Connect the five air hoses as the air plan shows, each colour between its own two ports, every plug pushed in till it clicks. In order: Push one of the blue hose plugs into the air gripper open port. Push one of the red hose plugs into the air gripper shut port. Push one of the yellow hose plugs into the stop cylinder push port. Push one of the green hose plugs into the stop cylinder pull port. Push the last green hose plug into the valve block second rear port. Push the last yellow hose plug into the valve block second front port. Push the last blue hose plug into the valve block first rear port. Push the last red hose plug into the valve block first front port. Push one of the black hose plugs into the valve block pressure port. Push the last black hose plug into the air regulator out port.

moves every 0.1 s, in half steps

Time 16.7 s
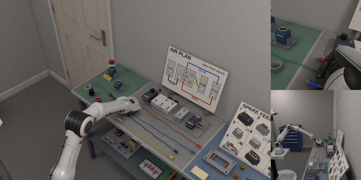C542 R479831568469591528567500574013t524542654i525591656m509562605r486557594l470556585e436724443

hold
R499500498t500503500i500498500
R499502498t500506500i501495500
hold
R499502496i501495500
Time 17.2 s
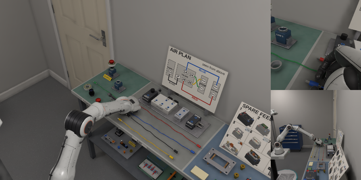C542 R479831568470591528567499574006t525547654i525587656m509562605r486557594l470556585e436724443

Ri500495500
Rt500502500i500495500
Rt500502500i500495500
Rt500503500i501495500
Rt500504500i501495500
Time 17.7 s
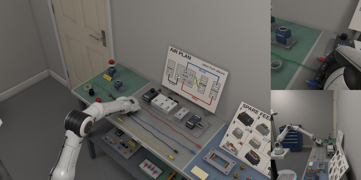C542 R479831568470591528567499574000t525550655i526580657m509562605r486557594l470556585e436724443

R499502498t500504500i501495500
Rt500501499i500498499r500500499
Rt500503498i500496497m500500497r500501497l500500497
Rt501506496i501494495m500500495r500500496l501500496
Ri501494496r500500496l501501496
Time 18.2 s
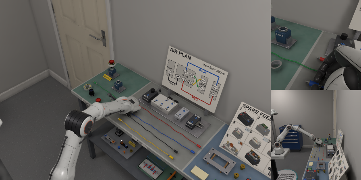C542 R479831568470591528567500574000t525551654i526578656m509562601r486557590l470556581e436724443

Rt501507497i501493497m500500495r500500496l501501496
Rm500500496r500500496l501501496
Rm500500496r500501496l501501497
Rm500500496r500501496l500501497
R501496497t501509496i502491496m500500496r500501496l500501497
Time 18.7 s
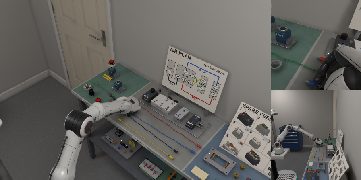C542 R479831568469591528567500574000t525551654i526578656m509562594r486558584l470558576e436724443

R501478497t502515494i503487493m500500496l500501497
R506456493t501514494m500501497r499501497
R522442479497500493500t501512494i501489494m500501497r499502498l500501498
R540440465493498488500t501510495i500490495m500502498
R554438453491494482500t501512494i501489494r500502499
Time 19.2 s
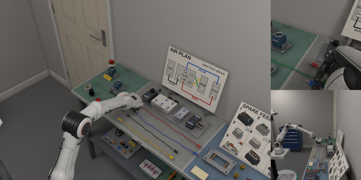C542 R485819563474593525567498574000t524552654i526578657m509564589r486560580l469559573e435720438

R564440444490494480500t502513494i503488493r500502499
R569438440487494479500t502515493i503486492
R565442442487494479500t502516492i502485491
R565438442487492477500
R565436442486492475500
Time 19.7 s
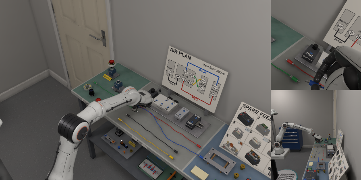C542 R504803547493599514561493579000t525552654i526578656m509564589r486561580l469559572e434715429

R561432443486494475500
R558430445485494474500
R555426448485492474500
R551426450484492472500
R549420450484492470500
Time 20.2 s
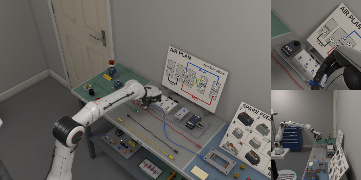C542 R520784532517599502554489583000t525552654i526578657m509564589r486561580l469559572e431711421

R544418454482492471500
R546418454482492471500
R545420452484492470500
R545420452484492470500
R545422452484492470500
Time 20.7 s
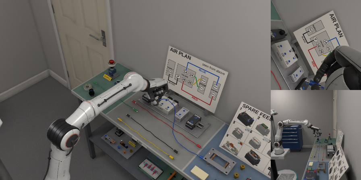C542 R534762518543590490544489589000t525552654i526578657m509564589r486561580l469559572e428708416

R549426450484492470500
R550428448484492470500
R551430445484492470500t502513493i503487493m500500499
R553432444484492472500t502515492i503486492
R554434442484494472500
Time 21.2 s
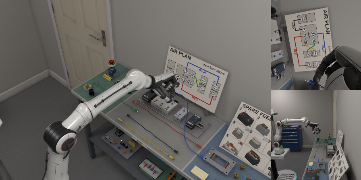C542 R550742503566573482535492593000t525552654i528578657m509564589r486561580l469559572e426707411

R555436444486494471500i501485491
R557436443486492471500
R555436444484492472500t502514493i503487493
R553434444484494472500t502516492i503486492
R550428448487494473500
